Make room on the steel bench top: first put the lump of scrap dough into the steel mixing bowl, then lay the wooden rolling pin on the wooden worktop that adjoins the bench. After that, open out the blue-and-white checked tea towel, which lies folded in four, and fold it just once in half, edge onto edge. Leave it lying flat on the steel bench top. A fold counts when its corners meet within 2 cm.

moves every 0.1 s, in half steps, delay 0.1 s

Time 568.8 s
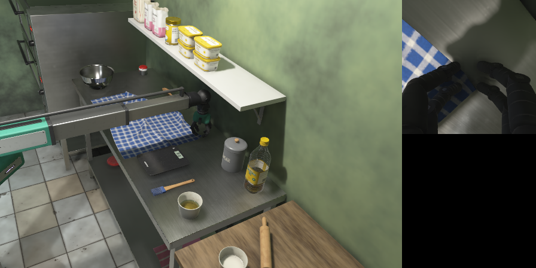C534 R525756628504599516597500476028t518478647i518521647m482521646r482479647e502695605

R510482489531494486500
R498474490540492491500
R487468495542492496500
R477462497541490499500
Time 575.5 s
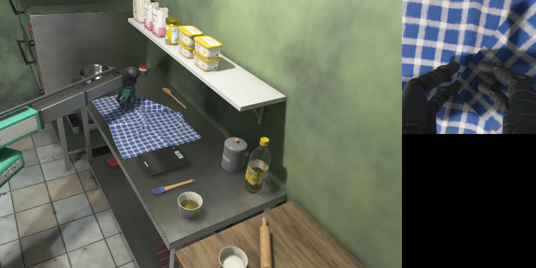C534 R409756689477595523570500571026t518479646i518521646m482521646r482478646e410698654

Rt500502500i500497500m500498500r500503500
R502500504t500502499i500497499m500497499r500504499
Rt500501500i500499500m500500501r500501500
Rt500502499i500497499m500497499r500504499
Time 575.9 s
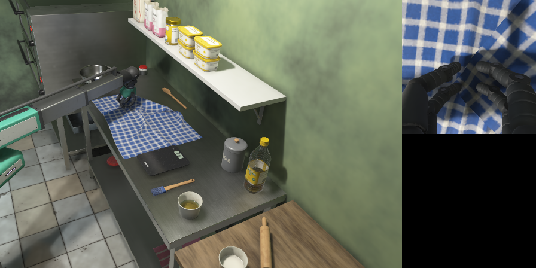C534 R409756690476595523570501571020t518482646i518518646m482519645r482480646e410698655

Rt500502500m500497500
Rt500498501i500502501m500502501r500498501
Rm500502501r500500501
Rm500502501
Rr500500501
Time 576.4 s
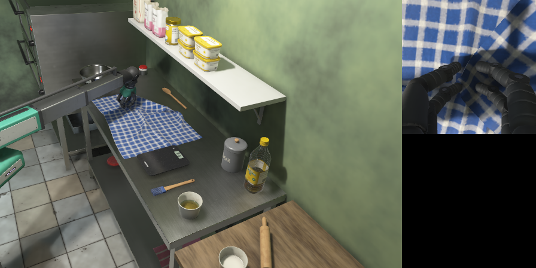C534 R409756690476594523570500571022t518481647i518518646m482518646r482481646e410698655

R500496500m500502502
Rr500499501
R501496502
hold
R500500500m500499499
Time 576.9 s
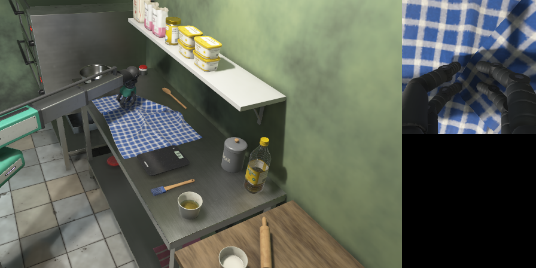C534 R409755690476594523570500571022t518481647i518519646m482520647r482481647e410697655

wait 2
R499500498t500493500i500508500m500507500r500493500
R497500497t500489500i500511500m500511500r500490500
R496500495r500491500
R496500495
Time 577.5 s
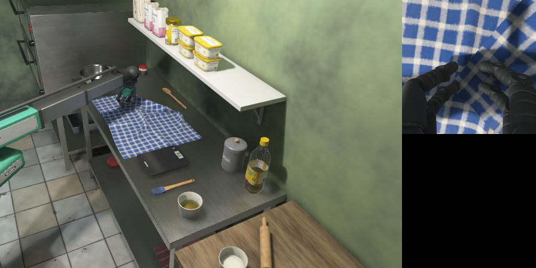C534 R409755690476594523570500571034t518475647i518525647m482524647r482475647e410697654

R496500495
R494500496
R494500496
R496500495
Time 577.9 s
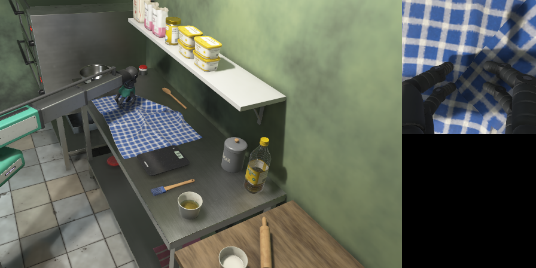C534 R408755689476594523570500571044t518470647i518530647m482530647r482470647e409697653

hold
hold
hold
R504500505
R509500509
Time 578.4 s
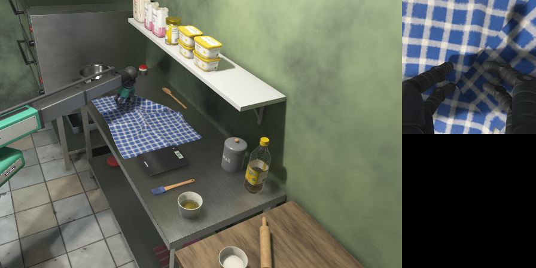C534 R407755688476594523570500571044t518470647i518530647m482530647r482470647e408697653

R509502511
R507500510
R504500505
hold
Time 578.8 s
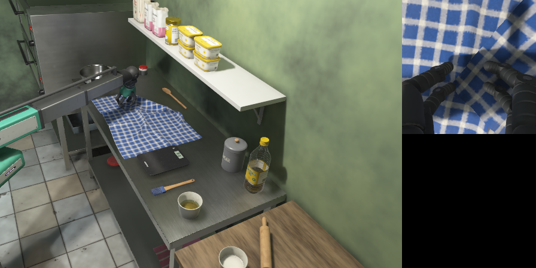C534 R409755690476594523570500571044t518470647i518530647m482530647r482470647e410697655

hold
hold
R500502500
R500504500
R500506500
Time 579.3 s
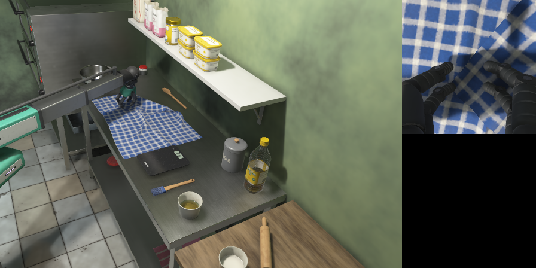C534 R409756690476594523570500571044t518470647i518530647m482530647r482470647e410697655

hold
Rr500499500
R501502502
hold
Rm500500501r500499501
Rt500506500i500494500m500495501r500505501
Rt500512500i500488500m500489501r500511501
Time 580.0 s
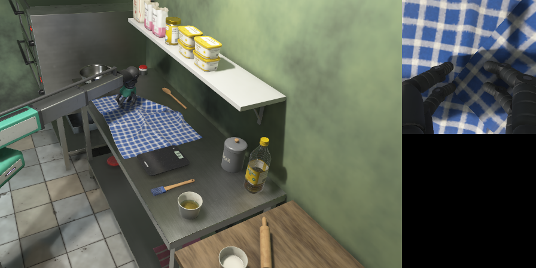C534 R409756690476594523570500571044t518470647i518530647m482530646r482471646e410698655

Rt500512500i500488500m500489500
Ri500489500m500488500r500512500
Rt500505500i500495500m500495500r500498500
Ri500497500m500496500
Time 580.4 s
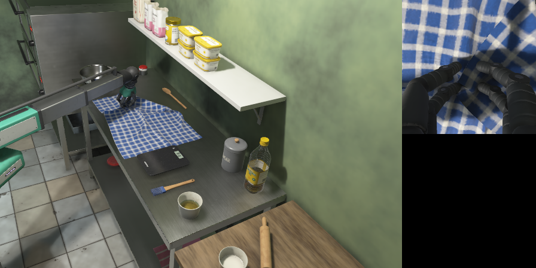C534 R409756690476594523570500571019t518483647i518517647m482520646r482480646e410698655

Rt500501499m500499500r500501500
R500500500500500500500t500501499i500496499m500498500r500505500
hold
Rt500501500
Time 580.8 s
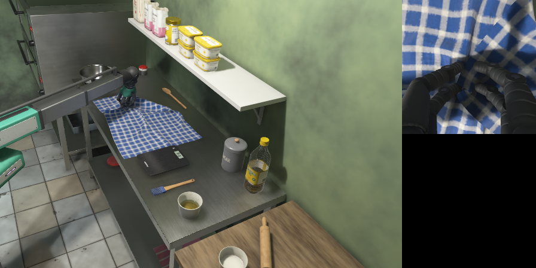C534 R409756690477595523570500571013t518485646i518514647m482516646r482481646e410698655

Rr500502500
hold
Rt500501500m500498500r500502500
hold
R501496502
R501494502i500499500
R498494501t500501500m500498500r500502500
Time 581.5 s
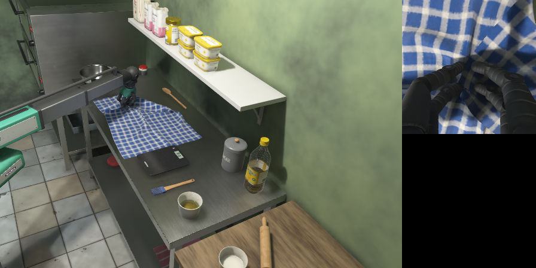C534 R409756690477595523570500571009t518487646i518511646m482516646r482484646e410698655

Rr500502500
R500500500i500499500
Rt500501500m500498500r500502500
Ri500499500
hold
R499500498t500497500i500503500m500502500r500498500
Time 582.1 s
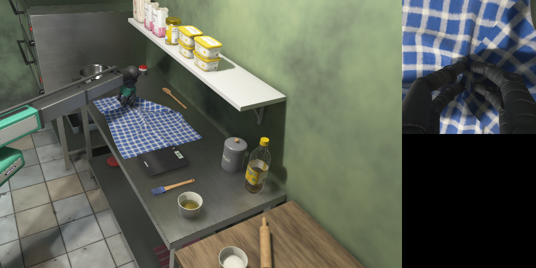C534 R409755690477595523570500571006t518488646i518510646m482514646r482486646e410697655

R497500497t500488501i500513501m500510500r500490500
R496500495t500482501i500520501m500516500r500484500
R496500495t500484500i500518500m500515500r500485500
R496500495i500511500
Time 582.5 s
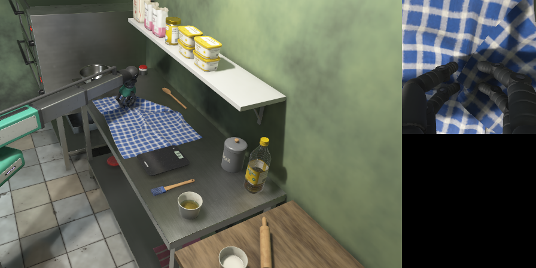C534 R408755689477594523570500571034t518474647i518524647m482525646r482475646e410697654

R495500498
R495500498t500499500i500502500
R496500495
R496500495
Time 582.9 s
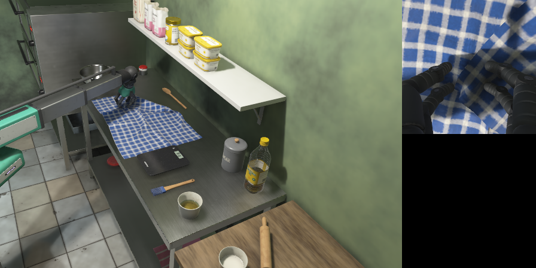C534 R407755689477594523570500571048t518468646i518531647m482532646r482468646e409697654

R496500495
R496500495
R496500495
R496500495
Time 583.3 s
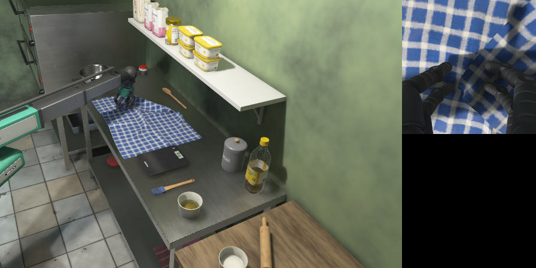C534 R406755688477594523570500571048t518468646i518532646m482532646r482468646e408697653

R496500495
hold
hold
hold
R505500498
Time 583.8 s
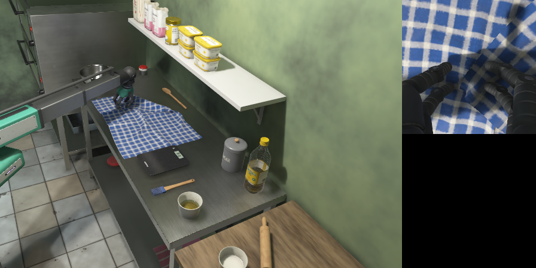C534 R406755687477594523570500571048t518468646i518532646m482532646r482468646e407697652

R511500495
hold
R502500499
hold
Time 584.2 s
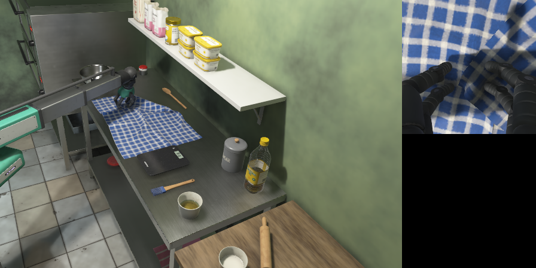C534 R407755686477594523570500571048t518468646i518532646m482532646r482468646e408697651

hold
R500502500
hold
R500504500
R500502500
hold
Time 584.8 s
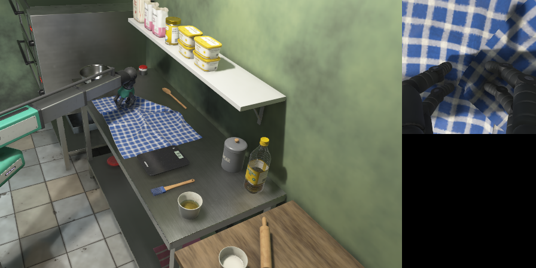C534 R407756686477594523570500571048t518468646i518532646m482532646r482468646e408697651

hold
Rt500506500i500493500m500494500r500506500
Rt500512500i500488500m500488500r500511500
Rt500512500i500488500m500488500r500511500
Rt500510500i500490500m500489500r500511500
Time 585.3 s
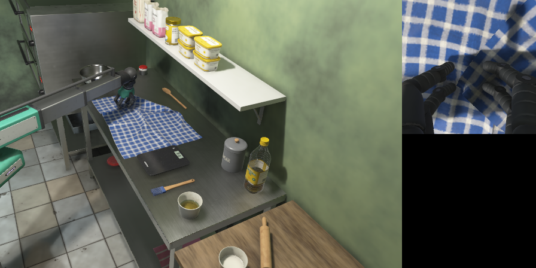C534 R407756686477594523570500571036t518474646i518526647m482527647r482473646e408698651

Rt500503499i500495499m500495499r500504499
Rt500501500i500499500m500499500r500501500
Rt500501500i500498500m500498500r500501500
Rt500503499i500495499m500495499r500504499
Rt500502500i500499500m500498500r500503500
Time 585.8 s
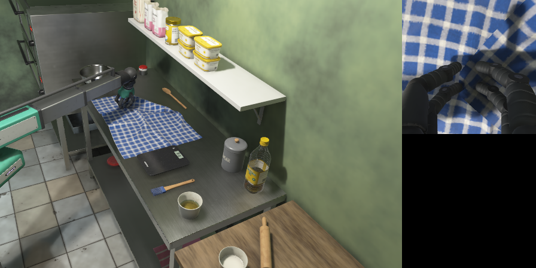C534 R407756686477594523570500571019t518482646i518517646m482518646r482481646e408698651

Rt500502500i500496499m500496499r500504500
Rt500499501i500501501m500500501r500499501
Rt500501500i500498500m500497500r500502500
Rt500499501i500502501m500501501r500500501
Rm500501500
Rt500499500m500502500
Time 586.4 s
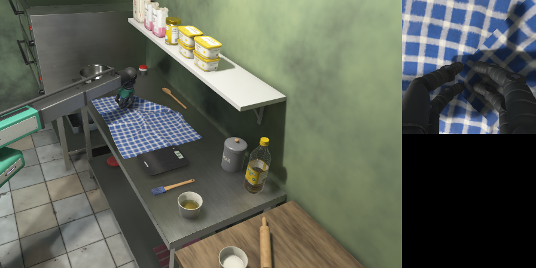C534 R407756686477594523570500571015t518484647i518515647m482515647r482484647e408698651

Rt500504500i500497500m500497500r500504500
Rt500506500i500495500m500495500r500506500
Ri500495500
Rt500506500i500495500m500494500r500506500
Rt500506500i500495500m500494500r500506500
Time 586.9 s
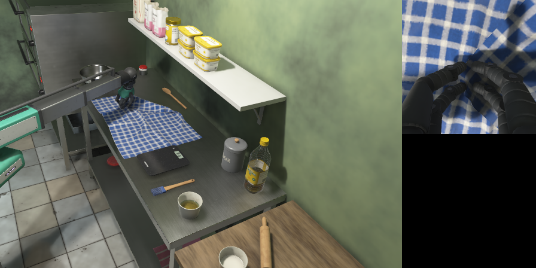C534 R407756686477595523570500571006t518490647i518511647m482513647r482488647e408698651

Rt500506500i500494500m500493499r500507499
Rt500506500i500494500m500497499r500502499
Rt500506500i500493500
Rt500503498i500496498m500495498r500504498
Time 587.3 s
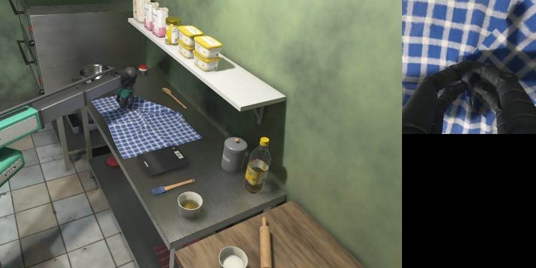C534 R407756686477595523570500571000t518495648i518508648m482512648r482489648e408698651

Rt500506497i500491496m500490497r500510497
hold
Ri500491496
Rr500509497
